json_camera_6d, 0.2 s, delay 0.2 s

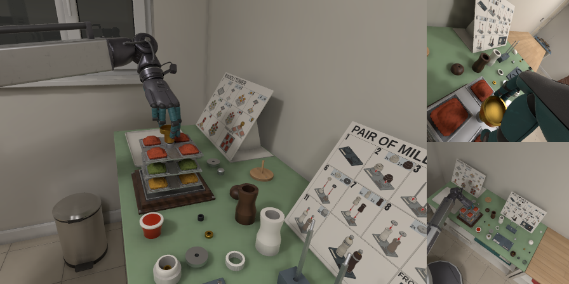R -127 -38 729, -6 92 40, 61 35 -72, 61, tips 15 10 122, 23 86 123, 6 86 123, -9 31 78, -18 32 70. Base. Camera 452, 4 -92 -40
{"arm": {"position": [-0.127, -0.038, 0.729], "rotation": [0.794, -0.198, 0.575, 0.605, 0.349, -0.716], "gripper": 0.061, "thumb": [0.015, 0.010, 0.122], "index": [0.023, 0.086, 0.123], "middle": [0.006, 0.086, 0.123], "ring": [-0.009, 0.031, 0.078], "little": [-0.018, 0.032, 0.070]}, "base": [0.000, 0.000, 0.000]}

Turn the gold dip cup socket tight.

{"arm": {"position": [-0.128, -0.036, 0.729], "rotation": [0.036, -0.384, 0.923, 0.998, 0.067, -0.011], "gripper": 0.061, "thumb": [0.015, 0.010, 0.122], "index": [0.023, 0.086, 0.123], "middle": [0.006, 0.086, 0.123], "ring": [-0.008, 0.031, 0.078], "little": [-0.018, 0.032, 0.071]}, "base": [0.000, 0.000, 0.000]}
